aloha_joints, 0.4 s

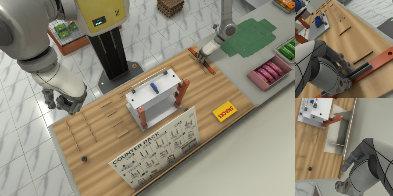R joints 145 69 -123 107 116 -74 -15, 584 -316 1306, 0 -65 -76, 53 64 -55, 14, tips 15 30 134, 17 72 135, 7 47 81, -11 43 71. L joints 69 84 -123 87 -14 46 49, 473 454 816, 0 0 -100, -1 100 0, 5, tips 16 -38 134, 31 -59 135, 7 -60 134, -11 -60 132. Torso joints 733. Base. Camera 832 -191 1701, -33 19 -92, 54 84 -2
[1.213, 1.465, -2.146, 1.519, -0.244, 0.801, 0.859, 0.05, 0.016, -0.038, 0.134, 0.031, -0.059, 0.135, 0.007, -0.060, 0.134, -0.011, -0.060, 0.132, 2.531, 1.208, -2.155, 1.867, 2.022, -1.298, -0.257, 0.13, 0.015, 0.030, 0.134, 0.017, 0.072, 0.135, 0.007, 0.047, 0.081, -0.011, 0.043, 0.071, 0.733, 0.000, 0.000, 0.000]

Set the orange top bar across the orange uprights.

[1.220, 1.465, -2.147, 1.518, -0.249, 0.810, 0.864, 0.00, 0.020, -0.071, 0.119, 0.022, -0.041, 0.127, 0.006, -0.052, 0.131, -0.011, -0.055, 0.130, 2.531, 1.208, -2.155, 1.866, 2.022, -1.297, -0.258, 0.13, 0.015, 0.030, 0.134, 0.016, 0.071, 0.135, 0.007, 0.047, 0.081, -0.011, 0.043, 0.071, 0.733, 0.000, 0.000, 0.000]
